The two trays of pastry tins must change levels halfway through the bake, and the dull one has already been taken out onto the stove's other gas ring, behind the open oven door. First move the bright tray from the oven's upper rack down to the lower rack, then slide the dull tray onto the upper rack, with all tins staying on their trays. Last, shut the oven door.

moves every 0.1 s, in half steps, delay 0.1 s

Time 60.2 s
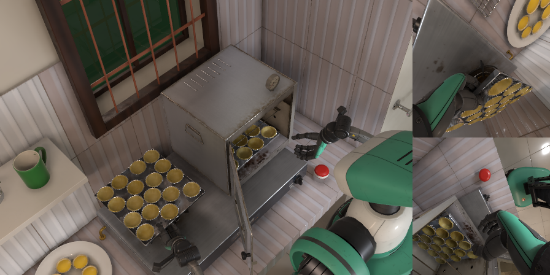C550 R558843527412531535529595488037t515521624i521573625m504573625r488573622l472575609e665829481 L430856457450488586507401490000t517441618i521430625m504430625r487430621l472431609e502823345

R461446476504502508500 L518408502e486474478
R459444475503502509500 L517402504503502502500e482470480
R459442475503502509500 L517402504
R459442475503502509500 L518402505
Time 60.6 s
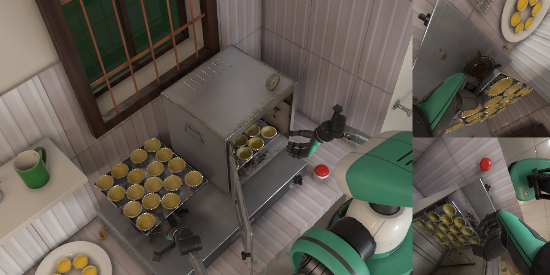C550 R550832522411525537524597491037t515521624i521573625m504573625r488573622l472575609e657831484 L434838457450489586506401492000t517441618i521430625m504430625r487430621l473431609e499817341

R459442475503502509500 L519402504505500503500
R459442475502502508500 L519402504
R460440473502502508500e440504517 L519402504503498502500
R460438473504500508500e437502515 L520402506
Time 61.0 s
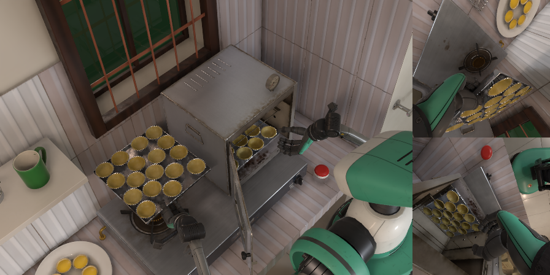C550 R542820518410520539518598492037t515521624i521573625m504573625r488573622l472575609e646832489 L438819458450490586507401492000t517441618i521430625m504430625r487430621l473431609e496813340

R462436471504500508500 L521402505505496503500
R464434471503498509500 L521404505
R465432469503498509500e448476537 L521404505506496502500
R465430469503496509500e451464544 L524408507506496502500
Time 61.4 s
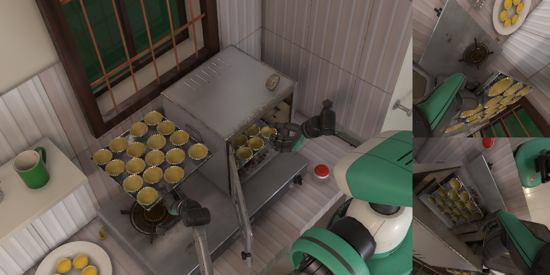C550 R534807512409513539512599495037t515521624i521573625m504573625r488573622l472575609e634830493 L442800458448490585507401492000t517441618i521430625m504430625r487430621l473431609e492809343

R464428471504496508500e452454549 L533416508505494503500
R464428471503496507500e454446549 L541426511505492503500
R465432469503496507500e455444544 L550438515505490503500
R464436468502496508500e455446537 L559448516506488502500
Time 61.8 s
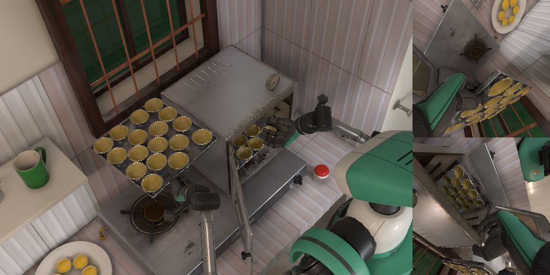C550 R526793506408508538507600497037t515521624i521573625m504573625r488573622l472575609e624819503 L450786460444490582508401493000t517441618i521430625m504430625r487430621l473431609e488807350

R457446463503496509500e450452527 L565460518506488502500
R452454460503496507500 L567468519505488503500
R446466456503494507500e440470503 L561474517505488503500
R441476452501494506500e446466504 L550480515506490502500
